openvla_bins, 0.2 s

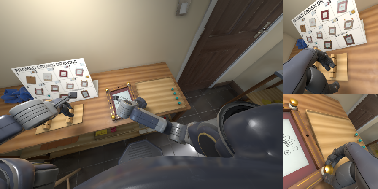R -24 92 665, 0 54 84, 58 -69 44, 19, tips 15 30 124, 24 62 125, 7 64 125, -10 43 56, -22 42 51. L -378 90 497, 0 54 84, 68 62 -39, 35, tips 15 -22 124, 24 -71 125, 7 -72 125, -10 -40 66, -21 -39 60. Base. Head -13 57. Camera 1468, 0 -54 -84

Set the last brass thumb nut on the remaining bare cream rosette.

128 128 128 128 128 128 49 126 124 129 129 131 129 128 130 128 128 128 128 128 128 128 132 120 139 128 126 125 95 128 128 128 128 128 128 128 128 128 128 128 128 128 128 128 128 128 128 128 128
